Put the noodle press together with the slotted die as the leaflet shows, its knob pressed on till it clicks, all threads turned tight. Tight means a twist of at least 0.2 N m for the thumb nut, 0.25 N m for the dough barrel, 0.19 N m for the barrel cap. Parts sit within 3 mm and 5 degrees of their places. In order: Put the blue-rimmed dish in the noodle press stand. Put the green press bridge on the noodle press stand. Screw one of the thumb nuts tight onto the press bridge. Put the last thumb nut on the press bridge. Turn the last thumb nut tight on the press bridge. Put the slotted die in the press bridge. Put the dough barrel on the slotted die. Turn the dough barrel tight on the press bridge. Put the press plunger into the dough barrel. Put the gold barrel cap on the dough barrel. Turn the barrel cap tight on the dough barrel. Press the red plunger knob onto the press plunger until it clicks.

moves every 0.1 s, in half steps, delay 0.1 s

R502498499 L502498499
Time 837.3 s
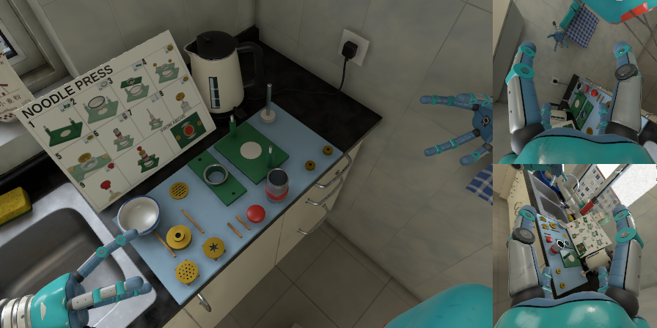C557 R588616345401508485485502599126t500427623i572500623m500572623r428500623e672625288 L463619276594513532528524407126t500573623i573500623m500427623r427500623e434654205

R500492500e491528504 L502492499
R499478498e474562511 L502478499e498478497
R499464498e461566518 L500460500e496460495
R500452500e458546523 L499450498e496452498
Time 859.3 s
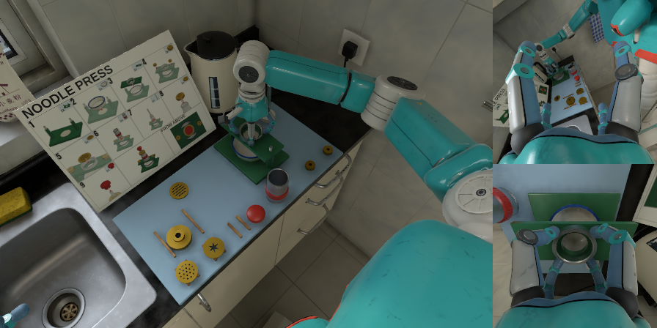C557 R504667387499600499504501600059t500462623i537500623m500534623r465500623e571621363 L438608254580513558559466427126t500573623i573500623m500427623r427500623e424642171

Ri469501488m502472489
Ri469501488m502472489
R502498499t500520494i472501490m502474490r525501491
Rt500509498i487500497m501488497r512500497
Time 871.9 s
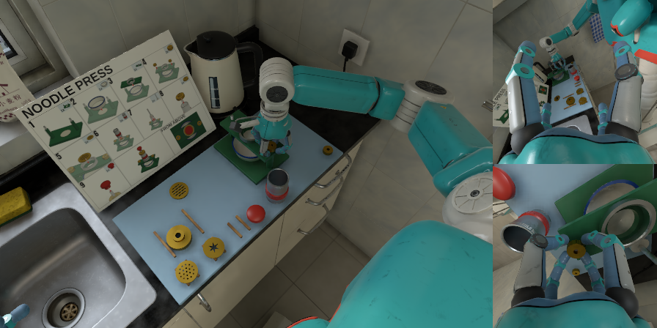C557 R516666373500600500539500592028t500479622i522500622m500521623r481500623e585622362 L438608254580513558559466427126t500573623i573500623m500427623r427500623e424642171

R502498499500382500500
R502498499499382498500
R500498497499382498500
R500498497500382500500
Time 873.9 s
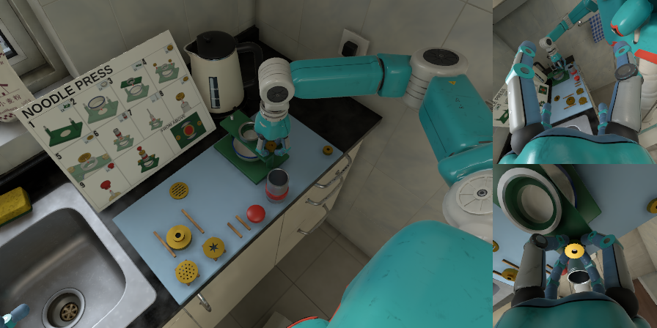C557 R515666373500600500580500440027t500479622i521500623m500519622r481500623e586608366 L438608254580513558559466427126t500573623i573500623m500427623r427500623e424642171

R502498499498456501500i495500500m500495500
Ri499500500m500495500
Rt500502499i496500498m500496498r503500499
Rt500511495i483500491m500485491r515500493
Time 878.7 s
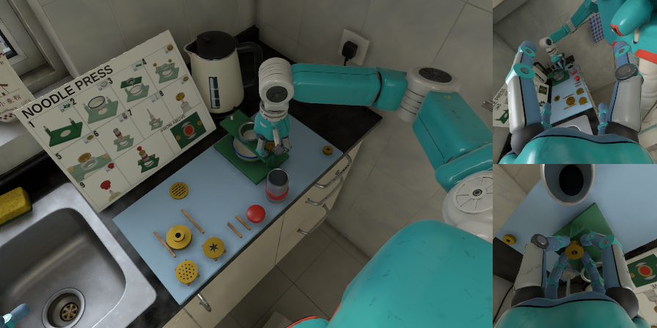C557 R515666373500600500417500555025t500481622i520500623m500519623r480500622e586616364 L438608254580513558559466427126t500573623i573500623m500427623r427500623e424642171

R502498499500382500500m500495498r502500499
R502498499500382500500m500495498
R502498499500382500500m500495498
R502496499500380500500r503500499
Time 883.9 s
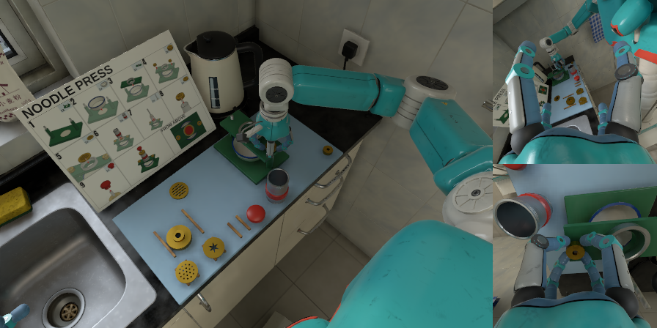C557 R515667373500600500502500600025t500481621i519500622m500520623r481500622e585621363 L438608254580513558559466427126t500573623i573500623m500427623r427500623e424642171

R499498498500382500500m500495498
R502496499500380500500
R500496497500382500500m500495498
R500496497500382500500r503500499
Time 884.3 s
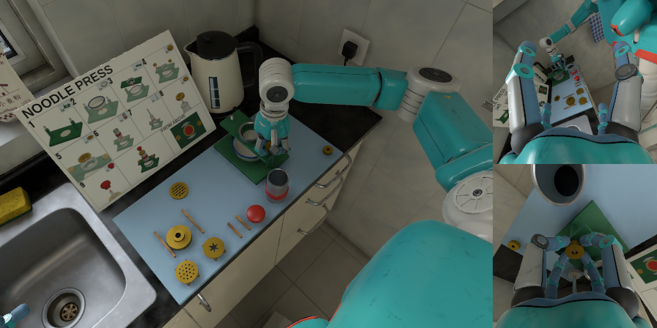C557 R515666373500600500423500564024t500481621i519500622m500519622r481500622e586617364 L438608254580513558559466427126t500573623i573500623m500427623r427500623e424642171

R500496497500380500500m500495498
R500496497500380500500t500501499
R502496499500382500500m500495498
R502496499500382500500r504500498
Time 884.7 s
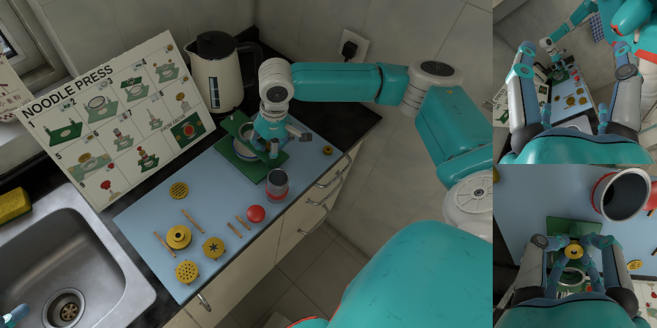C557 R515666373500600500402500480024t500481621i519500622m500518622r480500622e586614365 L438608254580513558559466427126t500573623i573500623m500427623r427500623e424642171

R502498499500380500500t500502499
R502496499500380500500
R502496499500382500500t500503499
R502496499500382500500r504500499
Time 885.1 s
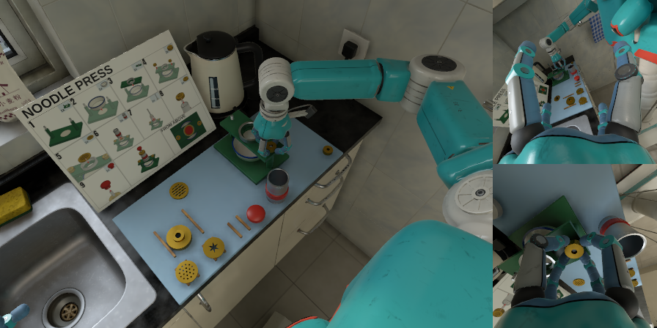C557 R515666373500600499454499411024t500480621i519500622m500517622r481500621e586611366 L438608254580513558559466427126t500573623i573500623m500427623r427500623e424642171

R502496499500380500500
R500496497500380500500t500503499
R500498497500384500500t500500501i499500500m500497499r502500500
R502498499500404500500t500506498i488500495m500489495r510500496
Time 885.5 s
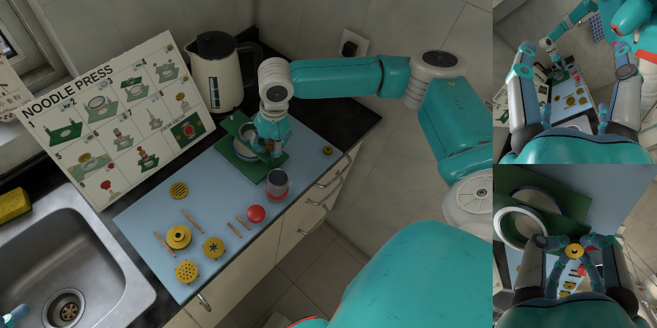C557 R515666373500600499540499408024t500481621i519500622m500517622r482500621e586609366 L438608254580513558559466427126t500573623i573500623m500427623r427500623e424642171

R502496499500430500500t500512494i480500490m500482490r517500491
R500498500500462500500t500513493i480500489m500481490r518500491
Ri481500490m500483491r516500491
R500496500t500513494i480500489m500481490r517500491
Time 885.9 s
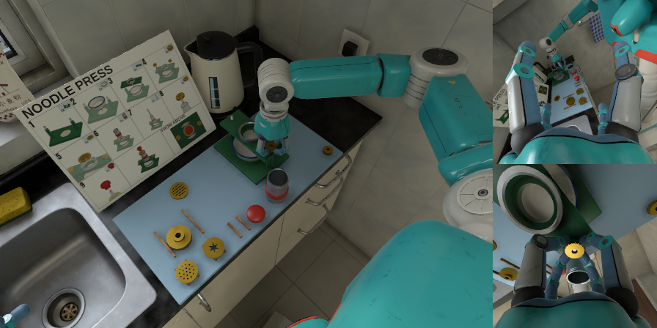C557 R515666373501600500574499433021t500481622i518500622m500516621r483500621e586608366 L438608254580513558559466427126t500573623i573500623m500427623r427500623e424642171

Rt500516492i477500487m500479488r520500489
R500496500501502502500t500519489i473500483m500475484r524500485
R500496500501522502500
R500496500500548500500
R498496501500578500500
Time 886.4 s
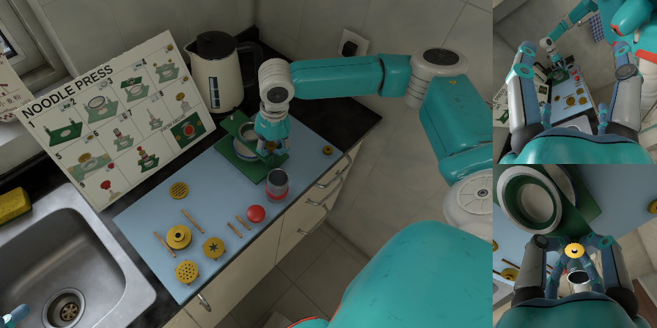C557 R515666372500600500571500429021t500481622i518500622m500515621r484500621e586608366 L438608254580513558559466427126t500573623i573500623m500427623r427500623e424642171

R500496500500604500500t500517491i475499485m501478487r520499488
R501496502501616502500t500518490i474499484m501477486r521499487
R501496502500620500500t500517491i475499485m501479487r520499488
R503496500500620500500t500514493i480499489m501483490r516499491
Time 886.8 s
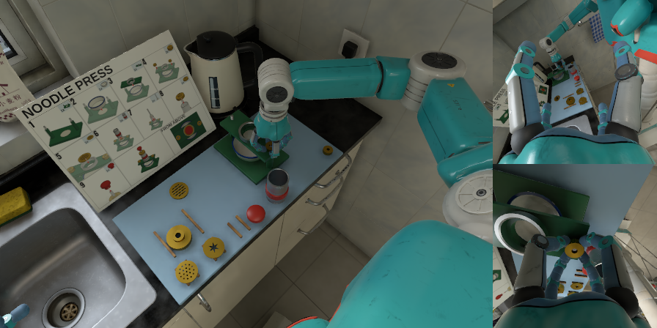C557 R515666372500600499519500402021t500481622i518500622m500515621r484500621e586610366 L438608254580513558559466427126t500573623i573500623m500427623r427500623e424642171

R503496500500618500500t500513493i481499489m501484491r515499492e502504499
R503496500500618500500t500515492i478499488m501481489r518499490
R502496499500620500500t500517490i476499485m501478486r521499487
R503496498500620500500t500519489i474499483m501476484r524499484
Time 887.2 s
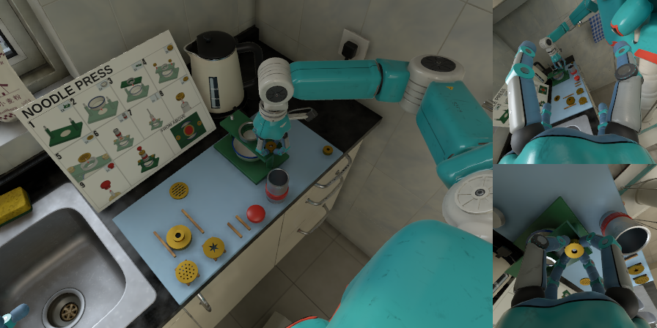C557 R515666373500600500427499432021t500481622i518500621m500515621r483500621e586612366 L438608254580513558559466427126t500573623i573500623m500427623r427500623e424642171

R503496498500620500500t500517491i476499486m501478487r522499487
R503496498500618500500t500514493i481498489m501482490r518498490
R503496498500620500500t500515492i478498488m501479488r521498488
R502496496499618498500t500517490i475498485m501477485r523498485
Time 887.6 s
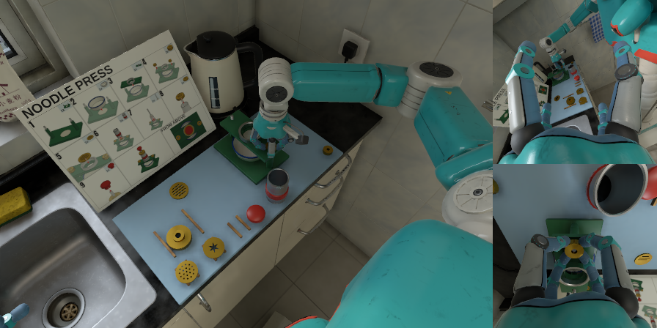C557 R515667373500600500400500503021t500481621i517500621m500515621r483500621e586615365 L438608254580513558559466427126t500573623i573500623m500427623r427500623e424642171

R502496496500618500500t500518489i474498483m501475483r525498484
R502496496500618500500i474498483m501475484r525498484e500510497
R501496494500618500500i474498483m501475484r524498484
R501496494500620500500i474498483m501475484r524498484
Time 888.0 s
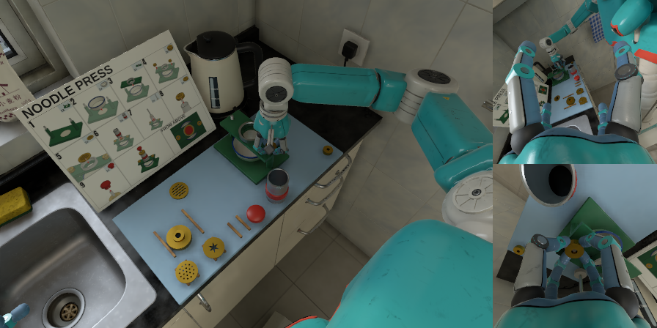C557 R515667373500600500449500586020t500482621i517500621m500516621r483500621e586618364 L438608254580513558559466427126t500573623i573500623m500427623r427500623e424642171

R501496494498618501500i474498484m501475484r525498484
R499496496498618501500i474498484m501475484r524498485
R499496496500618500500i474498484m501475484r524498485
R499496496500618500500i474498484m501475484r524498485
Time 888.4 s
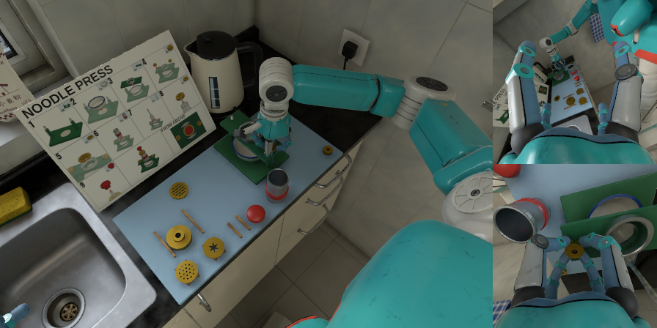C557 R516667373500600499536501593020t500482621i517500621m500516621r483500621e585622363 L438608254580513558559466427126t500573623i573500623m500427623r427500623e424642171

R499496496501616502500t500515492i479498488m501479488r520498488
R498494497501594502500t500506497i491499496m500492496r508499496
R498494497500566500500t500499500i501500500m500501500r499500500e495508496
R498496497500516500500
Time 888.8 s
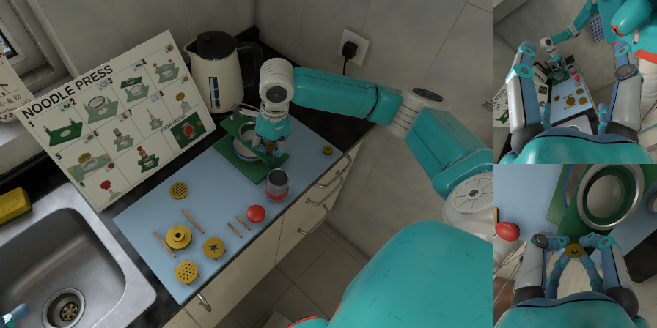C557 R516667373500600500592500538021t500482621i517500622m500516622r483500621e584627361 L438608254580513558559466427126t500573623i573500623m500427623r427500623e424642171

R498496497500468500500t500499500
R500496497500424500500
R500496500500396500500
R500498500498384501500t500501500m500497499
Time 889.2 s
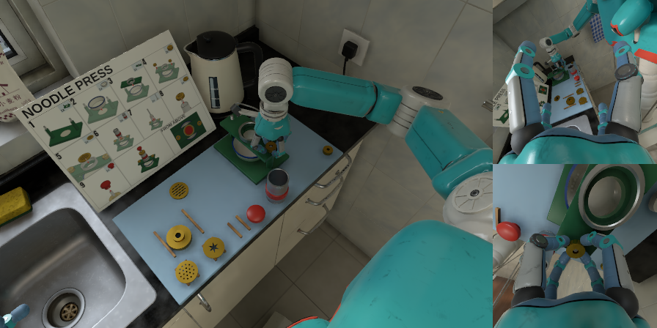C557 R515667373500600500590500544025t500480621i520500622m500519622r481500621e585625361 L438608254580513558559466427126t500573623i573500623m500427623r427500623e424642171

R502498499498382501500
R500498497500380500500i498500500m500496499
R499498498500380500500i498500499m500496498
R499496498500382500500t500501500i497500499m500495498
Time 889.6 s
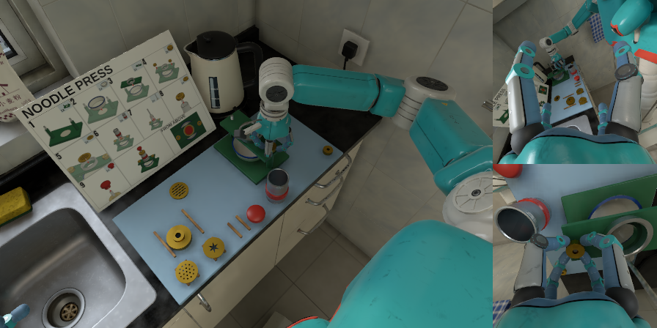C557 R515666373500600500524500597025t500481621i520500622m500519622r481500621e585620363 L438608254580513558559466427126t500573623i573500623m500427623r427500623e424642171

R502496499500382500500m500495498r502500499
R502496499500382500500m500495498r503500499
R500496497500380500500
R500496497498380501500t500501499m500494498
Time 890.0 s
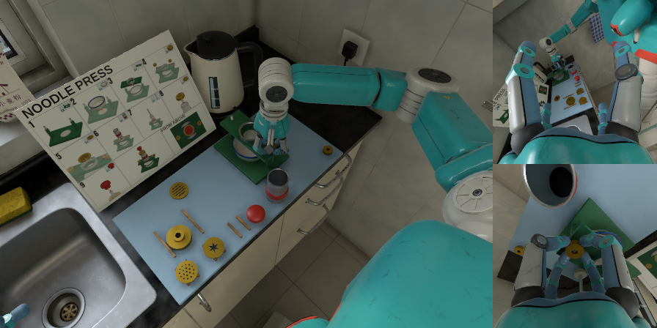C557 R515666373500600500440500580024t500481621i518500622m500519622r481500622e586617364 L438608254580513558559466427126t500573623i573500623m500427623r427500623e424642171

R502496499498382501500r504500499
R502496499500382500500t500502499
R502496499502380499500m500494497
R502496499500380500500
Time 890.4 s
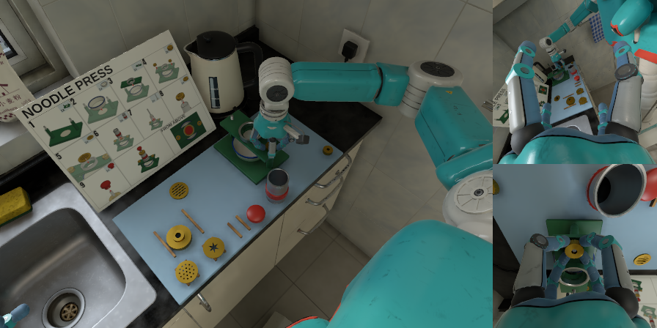C557 R515666373500600499400500503024t500481621i518500622m500518622r481500622e586614365 L438608254580513558559466427126t500573623i573500623m500427623r427500623e424642171

R502496499500382500500r504500498
R502496499500382500500t500503499
R502496499500380500500
R502496499500380500500m500494497r504500498
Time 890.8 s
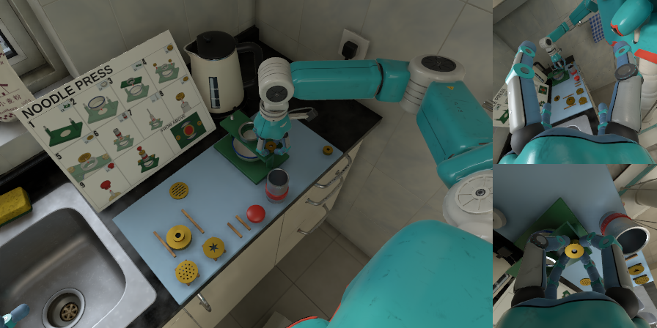C557 R515666373500600500444500417023t500481621i518500622m500517622r481500622e586611366 L438608254580513558559466427126t500573623i573500623m500427623r427500623e424642171

R502496499500382500500
R502496499500382500500r505500498
R500496497500384500500t500500501i499500500m500497499r502500500
R500498497498404501500t500505498i491500496m500490496r509500497
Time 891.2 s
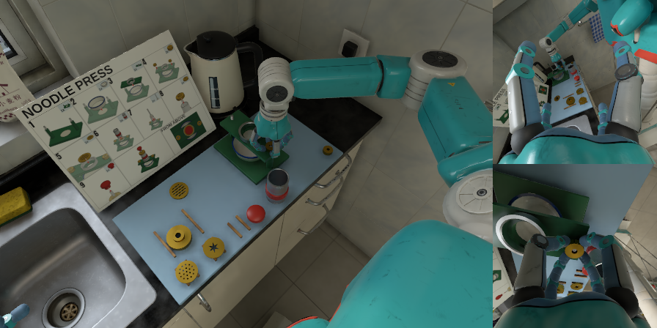C557 R515666373500600500529500404023t500481621i519500622m500517622r482500621e586609366 L438608254580513558559466427126t500573623i573500623m500427623r427500623e424642171

R502498499498432501500t500511495i483500491m500483491r516500492
R502498499500462500500t500513493i480500489m500481489r518500490
Ri481500490m500482490
Rt500512494r517500491
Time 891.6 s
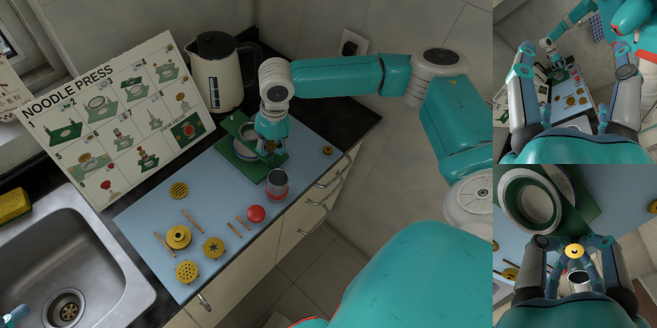C557 R515666373500600499574500433021t500482621i518500621m500516621r483500621e586608366 L438608254580513558559466427126t500573623i573500623m500427623r427500623e424642171

hold
R499496498500504500500
R499496498500532500500
R499496498501566502500t500513493i480500489m500481489r518500490
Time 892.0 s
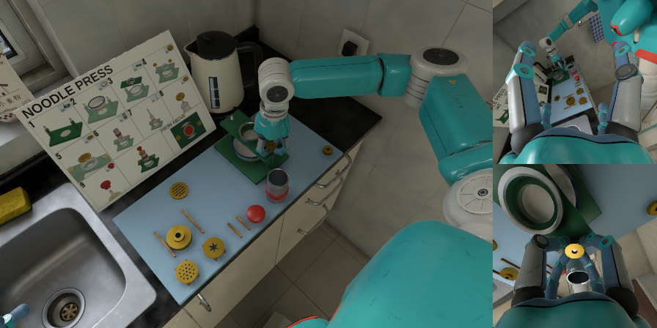C557 R515666373500600500574499433021t500482621i517500621m500516621r483500621e586608366 L438608254580513558559466427126t500573623i573500623m500427623r427500623e424642171

R499496498501594502500t500515492i477500487m500478487r521500488
R499496498500610500500t500517491i475500485m500475485r523500486
R499496498500616500500t500518490i474500484m500474484r525500485
R502496499500620500500
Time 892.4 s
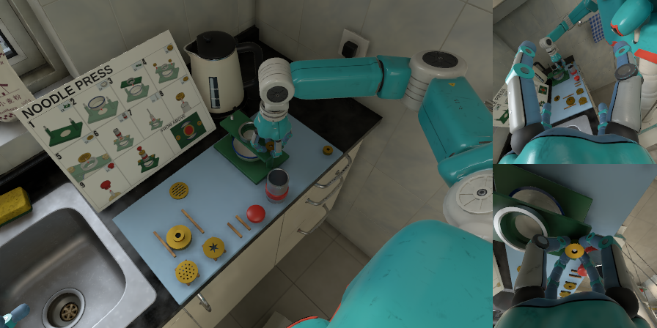C557 R515666373500600500519500402021t500482621i517500621m500516621r483500621e586609366 L438608254580513558559466427126t500573623i573500623m500427623r427500623e424642171

R502496499500620500500r524500485e497504500
R502496499500618500500t500516491i477500486m500477485r522500486
R502496499500620500500t500512494i482500491m500483490r517500491
R500496497500620500500
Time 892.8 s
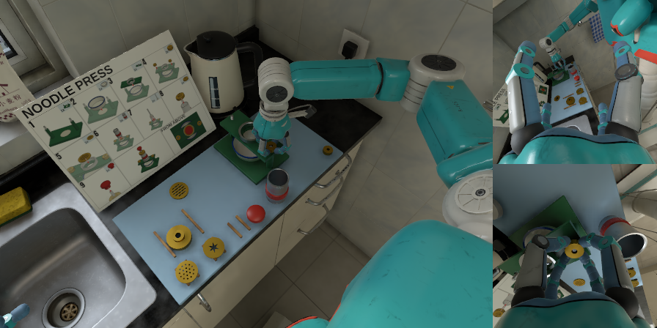C557 R515666373500600500435500424020t500482621i517500621m500516621r483500621e586611366 L438608254580513558559466427126t500573623i573500623m500427623r427500623e424642171

R500496497500618500500
R500496497500618500500t500514492i479500488m500480488r520500488
R500496497500618500500t500516491i477500486m500477486r523500486
R500496497500618500500t500518489i474500483m500474483r525500483
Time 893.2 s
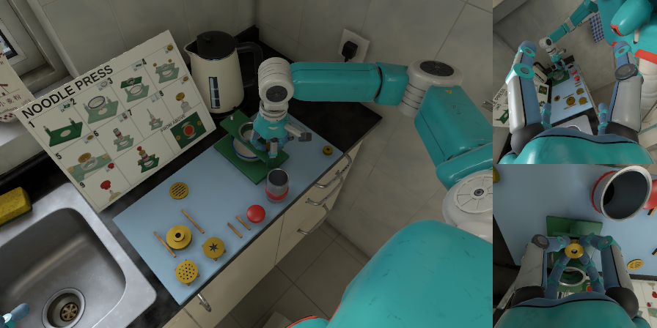C557 R515666373500600500400500503021t500482621i517500621m500516621r483500621e586614365 L438608254580513558559466427126t500573623i573500623m500427623r427500623e424642171

R500496497500618500500i474500484
R500496497500618500500
R500496497500606500500r525499484
R500496497500592500500e500508497
